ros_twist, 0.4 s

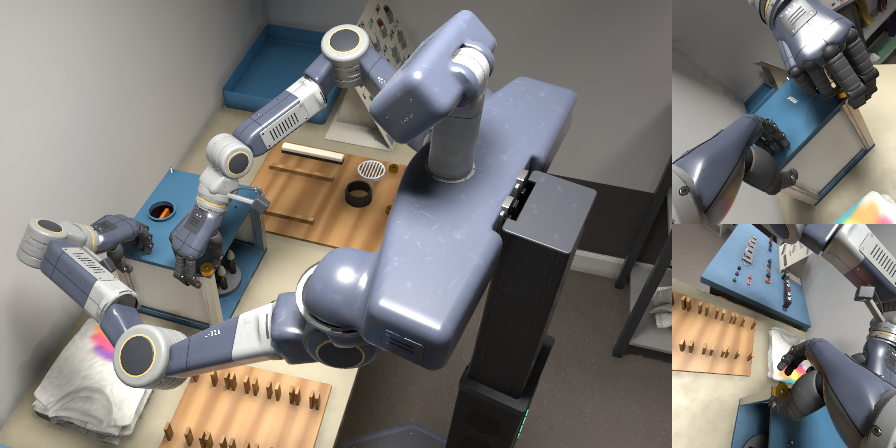R 456 75 1014, -1 0 -100, 19 98 0, 40, tips 15 17 125, 23 72 125, 6 72 125, -10 40 66, -21 39 60. L 600 104 1006, 0 -22 -97, 7 97 -22, 34, tips 15 -22 124, 21 -71 125, 4 -71 125, -12 -72 121, -27 -73 109. Base. Camera -188 720 2055, 34 -61 -72, -87 -48 0

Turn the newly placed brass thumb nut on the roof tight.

right_twist: {linear: {x: -0.007, y: -0.005, z: 0.002}, angular: {x: 0.00, y: 0.00, z: 0.00}}
right_gripper: {position: 0.032}
right_thumb: {thumb_x: 0.000, thumb_y: 0.015, thumb_z: -0.001}
right_index: {index_x: 0.000, index_y: 0.000, index_z: 0.000}
right_middle: {middle_x: 0.000, middle_y: 0.000, middle_z: 0.000}
right_ring: {ring_x: 0.000, ring_y: 0.000, ring_z: 0.000}
right_little: {little_x: 0.000, little_y: 0.000, little_z: 0.000}
left_twist: {linear: {x: 0.000, y: 0.000, z: 0.000}, angular: {x: 0.00, y: 0.00, z: 0.00}}
left_gripper: {position: 0.034}
left_thumb: {thumb_x: 0.000, thumb_y: 0.000, thumb_z: 0.000}
left_index: {index_x: 0.000, index_y: 0.000, index_z: 0.000}
left_middle: {middle_x: 0.000, middle_y: 0.000, middle_z: 0.000}
left_ring: {ring_x: 0.000, ring_y: 0.000, ring_z: 0.000}
left_little: {little_x: 0.000, little_y: 0.000, little_z: 0.000}
cmd_vel: {linear: {x: 0.000, y: 0.000}, angular: {z: 0.000}}
